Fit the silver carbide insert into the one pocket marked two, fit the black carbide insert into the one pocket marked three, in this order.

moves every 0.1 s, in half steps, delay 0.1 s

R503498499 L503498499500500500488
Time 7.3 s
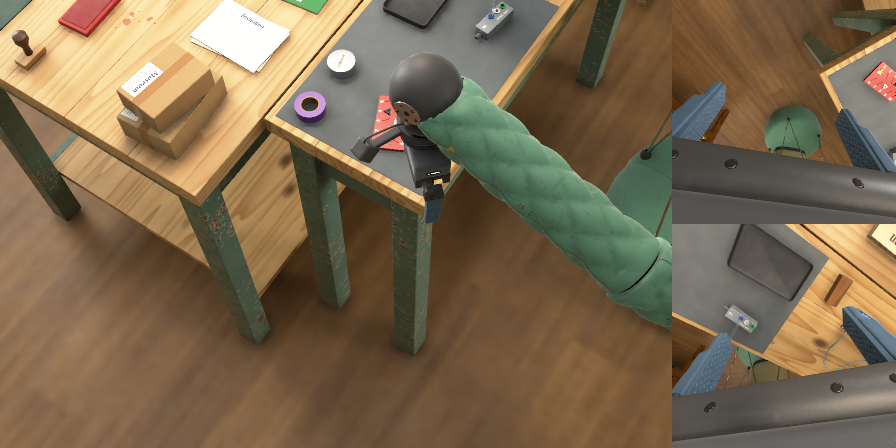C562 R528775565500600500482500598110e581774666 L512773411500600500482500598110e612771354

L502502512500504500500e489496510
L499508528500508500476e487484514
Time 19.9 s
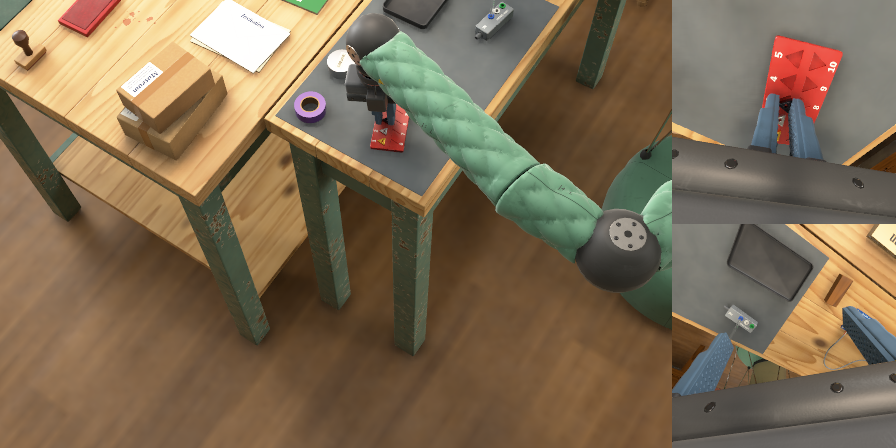C562 R528775565500600500482500598110e580774666 L500836481507600498598493482012e582786388

hold
L503500499
L503502499
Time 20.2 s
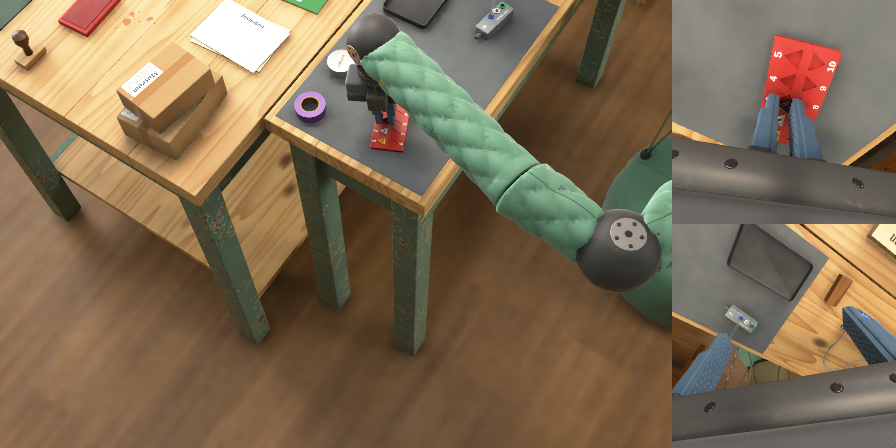C562 R528775565500600500482500598110e580774666 L500836481507600499598493482012e583786388

L503502499
hold
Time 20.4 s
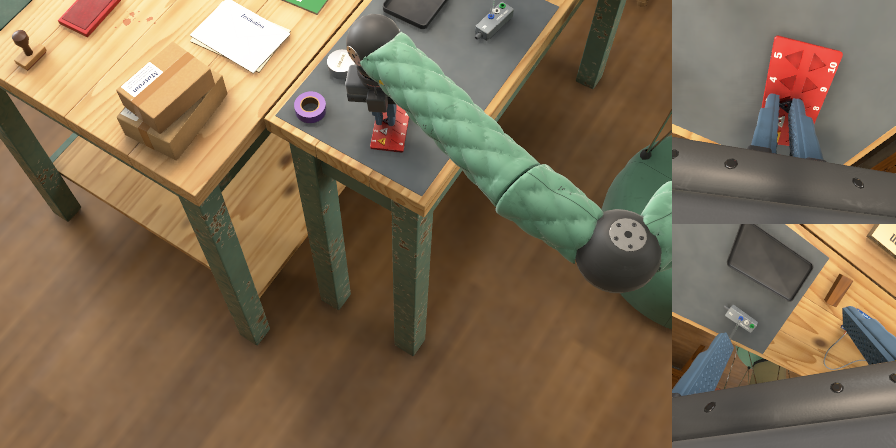C562 R528775565500600500482500598110e580774666 L500836481507600499598493482012e582786388

L501498498
L499498497
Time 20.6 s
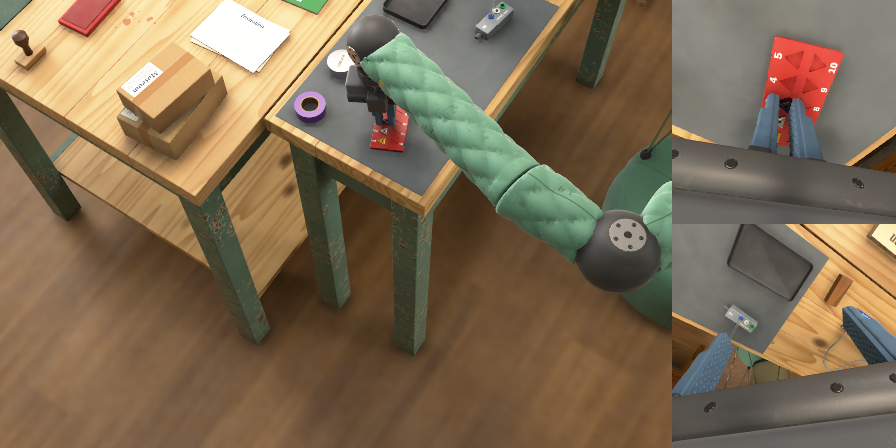C562 R528775565500600500482500598110e580774666 L500836481507600498598493482012e583786388

L498498499e492504514
Le492502514
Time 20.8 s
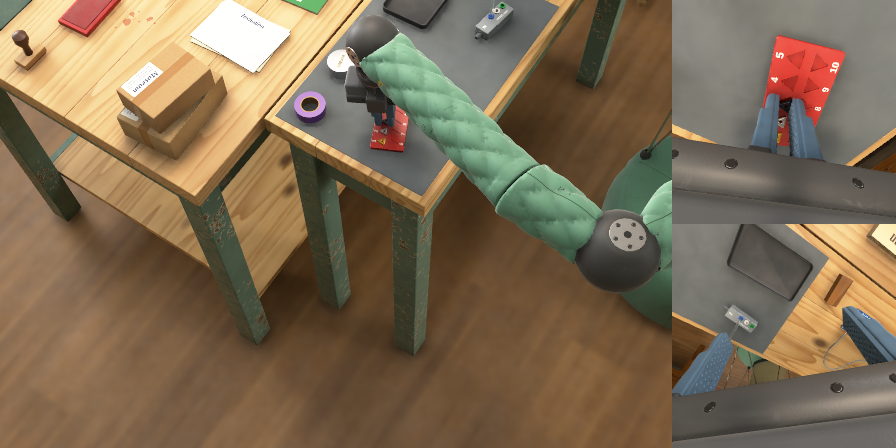C562 R528775565500600500482500598110e580774666 L500837481507600499598493482012e582786389

L502498501502500505500
L503500499502500510500
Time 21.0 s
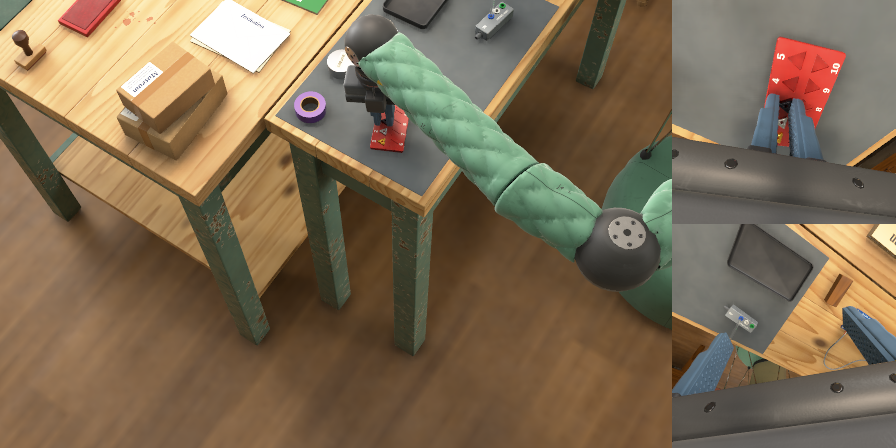C562 R528775565500600500482500598110e580774666 L499837481507600499598493482012e582785389

L503498497502500512500
L503498497500500509500
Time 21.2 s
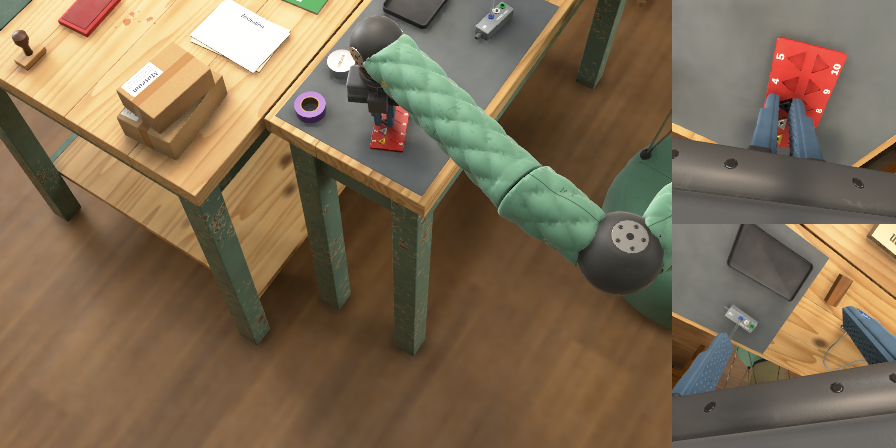C562 R528775565500600500482500598110e580774666 L499837481503600499598497482012e583786387

hold
hold
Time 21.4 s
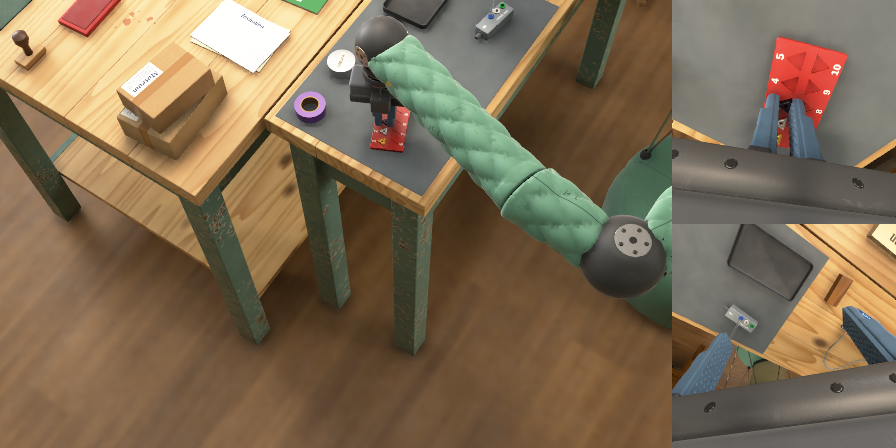C562 R529775565500600500482500598110e580774666 L500837481500600500598500482012e584786386

hold
L503496499500500500510
L503496499502500501507
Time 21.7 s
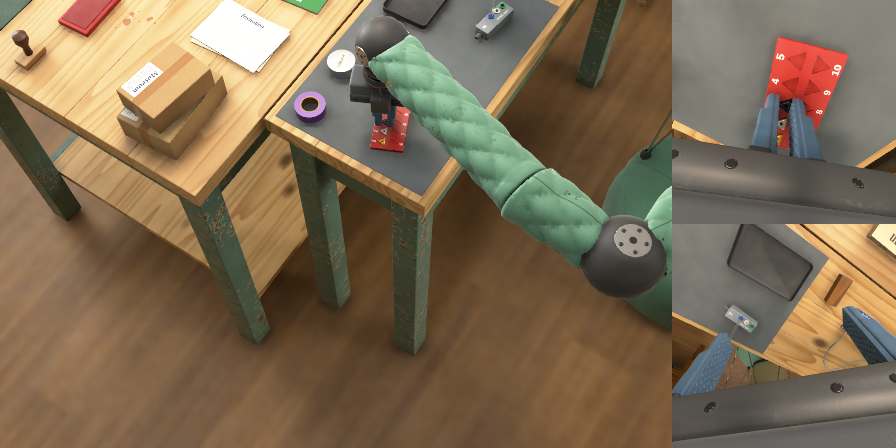C562 R528775565500600500482500598110e580774666 L500837481500600500598500482012e584786386

hold
L503498497500500500500
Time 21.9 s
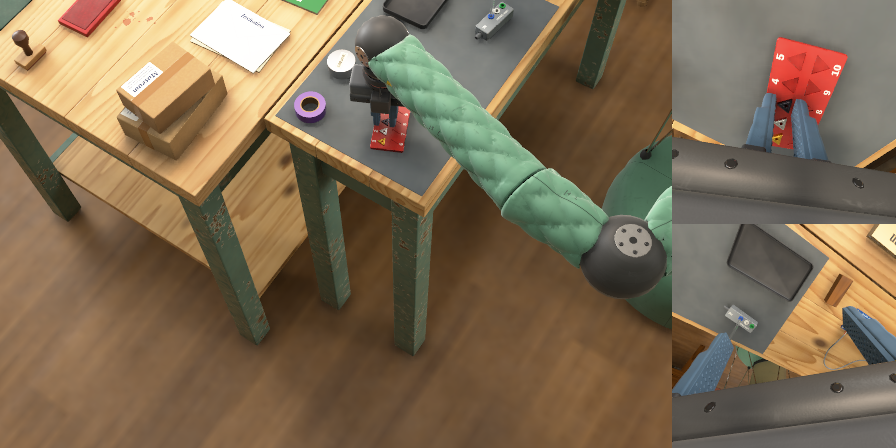C562 R528775565500600500482500598110e580774666 L500837481500600500598500482019e584786386

L503492499
L503484499
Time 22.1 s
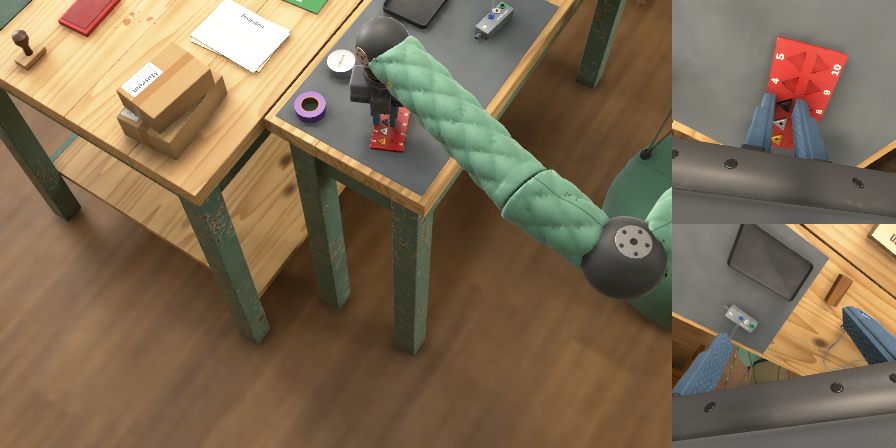C562 R528775565500600500482500598110e580774666 L500837481500600500598500482019e584786386

L503468499500500500520
L505450498
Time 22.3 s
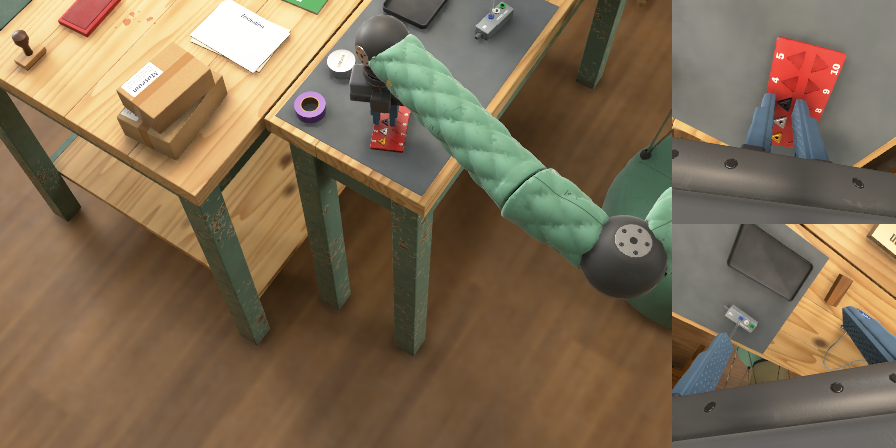C562 R528775565500600500482500598110e580774666 L500836481500600500598500482019e584785386

L512430497500500500540e499468506
L521410496e504456502
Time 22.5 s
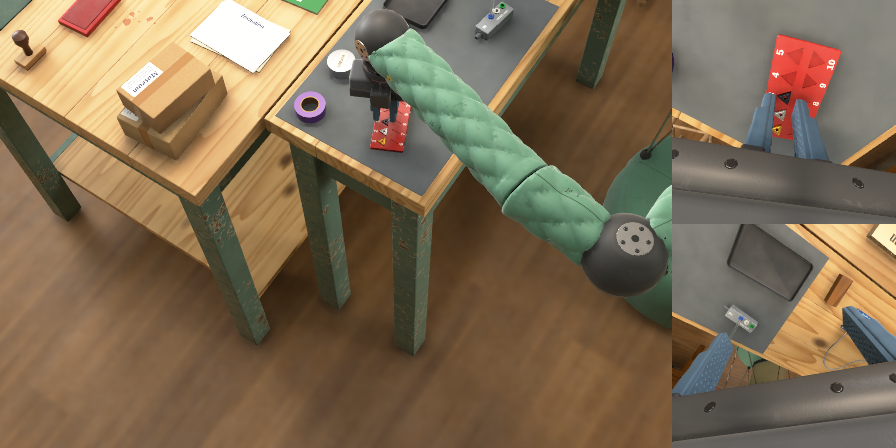C562 R528775565500600500482500598110e580774666 L500831481500600500598500482019e584784386

L530408496500500500539
L537414496
